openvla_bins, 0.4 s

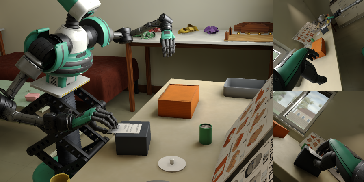R -90 132 1111, 85 52 10, 52 -78 -35, 22, tips 15 28 124, 21 66 125, 4 65 126, -13 66 122, -27 68 109. L 155 -197 1670, 4 99 13, 4 -13 99, 77, tips 15 -1 125, 21 -93 126, 4 -92 125, -13 -92 122, -27 -84 109. Base. Camera 1311, -6 -94 -34

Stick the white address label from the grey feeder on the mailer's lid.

128 128 128 128 128 128 28 128 132 128 128 124 128 128 121 128 128 123 128 128 122 128 128 128 128 128 128 128 179 128 125 128 128 131 128 128 133 128 128 134 128 128 134 128 128 128 128
